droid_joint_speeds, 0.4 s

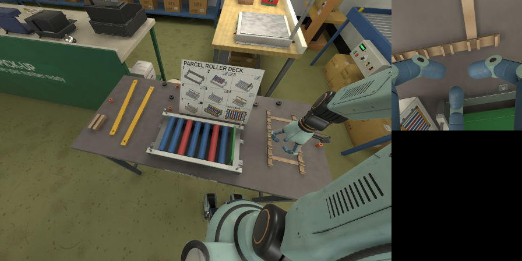R joints 30 7 130 8 37 -162, 290 -172 106, 0 1 -100, -58 82 1, 29, tips 0 -23 132, 20 12 133, -20 11 133. Torso joints 264. Base. Head 1 60. Camera 40 211 645, 50 1 -87, 2 -100 0

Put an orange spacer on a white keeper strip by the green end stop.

[0.42, 0.42, -0.52, 0.07, 0.15, -0.02, 0.79, 0.000, 0.000, 0.000, 0.000, 0.000, 0.000, 0.000, 0.000, 0.000, 0.000, 0.000, 0.000, 0.000, 0.00, 0.00]
